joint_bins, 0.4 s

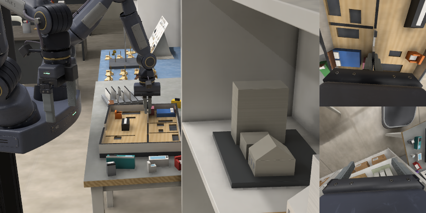R joints -4 9 -31 91 -14 72 -23, 386 -430 338, 0 0 -100, 0 100 0, 110. L joints 1 44 -35 113 15 21 66, 379 358 54, 0 0 -100, -96 -27 0, 5. Torso joints 590. Base. Camera 888 -1392 709, -24 91 -33, 97 25 -2

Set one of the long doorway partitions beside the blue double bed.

128 128 128 128 128 128 128 255 132 132 131 127 129 125 127 0 128 128 128 128
